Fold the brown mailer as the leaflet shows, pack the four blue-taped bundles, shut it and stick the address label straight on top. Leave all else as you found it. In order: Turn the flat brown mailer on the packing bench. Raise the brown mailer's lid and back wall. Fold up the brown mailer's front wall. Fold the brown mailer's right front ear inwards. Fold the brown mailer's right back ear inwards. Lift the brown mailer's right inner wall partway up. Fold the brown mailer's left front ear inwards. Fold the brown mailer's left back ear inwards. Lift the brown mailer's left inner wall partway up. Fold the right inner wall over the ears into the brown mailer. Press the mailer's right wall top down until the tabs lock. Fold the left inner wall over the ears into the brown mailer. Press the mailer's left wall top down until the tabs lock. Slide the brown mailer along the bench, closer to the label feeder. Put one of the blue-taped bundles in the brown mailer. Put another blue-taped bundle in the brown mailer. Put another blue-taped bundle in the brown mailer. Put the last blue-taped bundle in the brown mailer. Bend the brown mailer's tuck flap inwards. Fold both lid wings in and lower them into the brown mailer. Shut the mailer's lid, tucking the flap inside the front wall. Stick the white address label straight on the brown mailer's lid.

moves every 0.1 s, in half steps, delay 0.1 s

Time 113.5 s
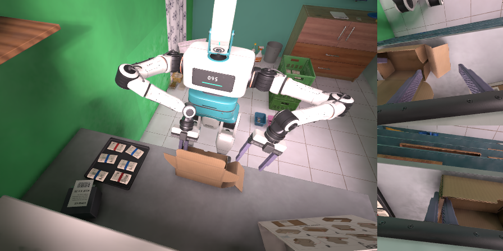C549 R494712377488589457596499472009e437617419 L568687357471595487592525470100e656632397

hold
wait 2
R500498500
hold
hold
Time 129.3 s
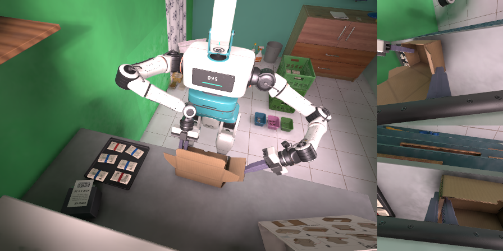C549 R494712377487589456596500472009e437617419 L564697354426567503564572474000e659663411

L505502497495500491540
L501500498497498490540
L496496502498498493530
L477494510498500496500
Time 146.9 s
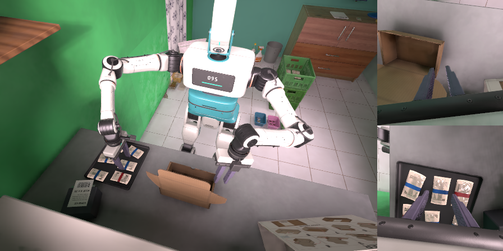C549 R424709370500600500477500403062e415621442 L535684336480597488598520503030e613648369

hold
R501500498
hold
hold
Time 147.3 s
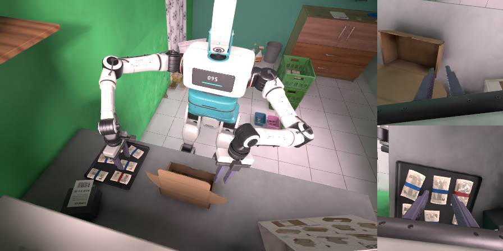C549 R424709370500600500477500403062e415621442 L535684336480597487598520502030e613648369

R503500500
hold
hold
hold
R504518498 L513474493514476514500
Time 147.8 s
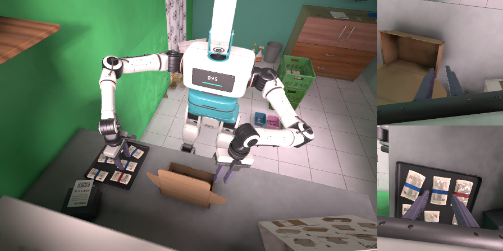C549 R424709370500600500477500403062e415621442 L535684336480597487598520502030e613648369

R507536498 L525448484527454527500
R506538499 L531440481534446532500
R500528500 L525442481535446533500
R497518500 L514444476538450530500
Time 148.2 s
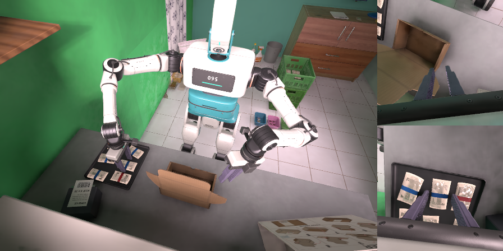C549 R425715370500600500477500403062e415624440 L540674333464593498586534539030e620647371

R500508500500500500497 L502446471542454528500
R500506500 L483450466546458529500
L473456466546466526500
L479474478529480515500
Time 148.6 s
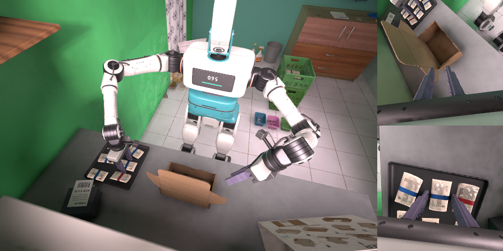C549 R425717370500600500477500403060e415625440 L539662326443581512558530575030e615645370

R500500500500500500497 L491492493509492505500
hold
R500498500500500500497 L503502500
R500500500
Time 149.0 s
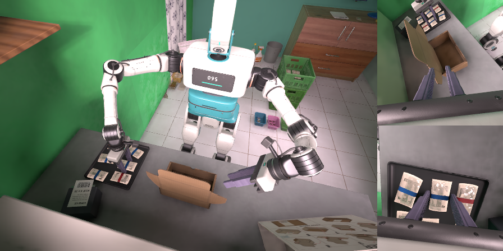C549 R425717370500600500477500403053e415625440 L537660324439578515552526581030e614644369

R500500500500500500497
L500500500
R500500500500500500497
hold
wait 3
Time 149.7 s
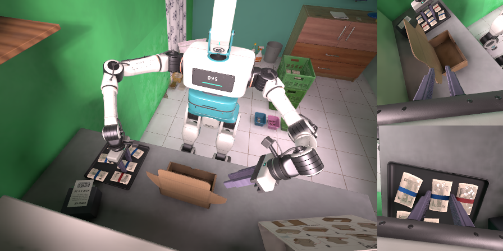C549 R425717370500600500477500403050e415625440 L537660324439578515553526581030e614644369

R499500502
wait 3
R503472500 L479482481524486511500
R511442496 L459464462550474524500
R534436486497502500500 L449458457557470527500
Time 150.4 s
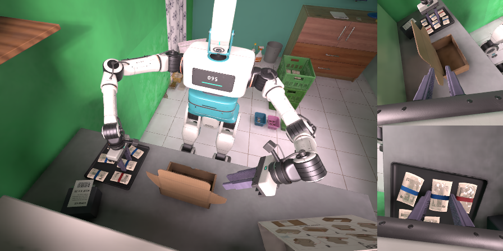C549 R426711370500600500477500403050e415622441 L533656320431569522543514589030e608642367

R558442482494504501500 L453460460553470527500
R577446477493504502500e521464483 L471474475532480518500
R587450474493502502500e528464474 L490490490511492506500
R591456472493502502500e532470469 L500498497
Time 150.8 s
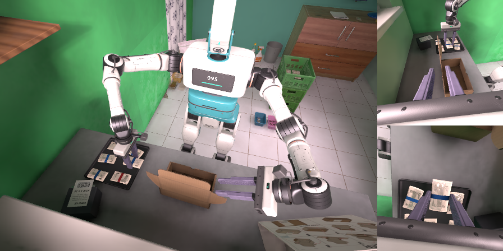C549 R442699365498600495475495403050e419615437 L526650315419553527529494596030e598637366

R592464471494504501500e537474466
R595476470494502501500e544482458
R599486469e550488453
R597492467497502500500e557490451
